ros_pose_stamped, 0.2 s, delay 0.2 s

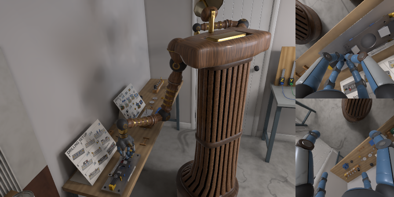R 498 -230 531, 0 0 -100, 71 71 0, 195, tips 0 -110 179, 109 0 179, 0 109 179, -109 0 179. L 41 733 82, 0 0 -100, -80 59 0, 12, tips 0 15 178, 15 -2 177, -1 -17 178, -17 4 178. Base. Camera -1193 1048 1195, 82 -35 -46, -43 -90 -8
right_pose: {position: {x: 0.4977, y: -0.2304, z: 0.5311}, orientation: {x: -0.383, y: -0.924, z: 0.002, w: 0.001}}
right_gripper: {position: 0.1954}
right_thumb: {thumb_x: 0.0000, thumb_y: -0.1096, thumb_z: 0.1789}
right_index: {index_x: 0.1094, index_y: 0.0000, index_z: 0.1790}
right_middle: {middle_x: 0.0000, middle_y: 0.1094, middle_z: 0.1790}
right_ring: {ring_x: -0.1094, ring_y: 0.0000, ring_z: 0.1790}
left_pose: {position: {x: 0.0414, y: 0.7325, z: 0.0823}, orientation: {x: 0.451, y: -0.893, z: 0.001, w: 0.001}}
left_gripper: {position: 0.0120}
left_thumb: {thumb_x: 0.0000, thumb_y: 0.0149, thumb_z: 0.1781}
left_index: {index_x: 0.0148, index_y: -0.0017, index_z: 0.1774}
left_middle: {middle_x: -0.0008, middle_y: -0.0168, middle_z: 0.1782}
left_ring: {ring_x: -0.0171, ring_y: 0.0037, ring_z: 0.1780}
base: {forward: 0.0000, left: 0.0000, turn_left: 0.000}

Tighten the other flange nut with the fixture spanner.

right_pose: {position: {x: 0.4975, y: -0.2303, z: 0.5313}, orientation: {x: -0.383, y: -0.924, z: 0.003, w: 0.000}}
left_pose: {position: {x: 0.0406, y: 0.7318, z: 0.0802}, orientation: {x: 0.281, y: -0.960, z: 0.001, w: 0.000}}
left_gripper: {position: 0.0000}
left_thumb: {thumb_x: 0.0000, thumb_y: 0.0109, thumb_z: 0.1761}
left_index: {index_x: 0.0114, index_y: 0.0012, index_z: 0.1761}
left_middle: {middle_x: 0.0014, middle_y: -0.0088, middle_z: 0.1740}
left_ring: {ring_x: -0.0090, ring_y: -0.0028, ring_z: 0.1740}
base: {forward: 0.0000, left: -0.0001, turn_left: 0.000}
